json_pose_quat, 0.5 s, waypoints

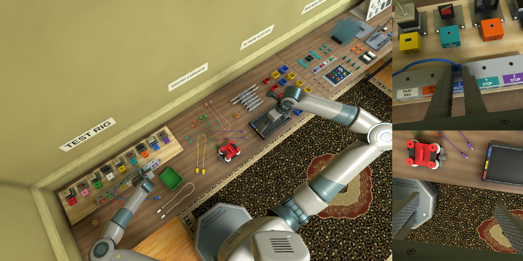R 437 -460 404, 0 0 -100, 0 -100 0, 128. L 729 257 58, 59 2 -81, 0 -100 -2, 16. Base. Camera 297 123 1353, 32 -23 -92, -58 -81 0
{"right": {"position": [0.437, -0.460, 0.404], "rotation": [0.000, -1.000, -0.001, 0.001], "gripper": 0.128}, "left": {"position": [0.729, 0.257, 0.058], "rotation": [0.011, -0.950, 0.002, -0.312], "gripper": 0.016}, "base": [0.000, 0.000, 0.000]}

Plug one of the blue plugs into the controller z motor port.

{"right": {"position": [0.438, -0.460, 0.403], "rotation": [0.000, -1.000, -0.001, 0.002]}, "left": {"position": [0.727, 0.258, 0.046], "rotation": [0.010, -0.953, 0.002, -0.303], "gripper": 0.000}, "base": [0.000, 0.000, -0.001]}
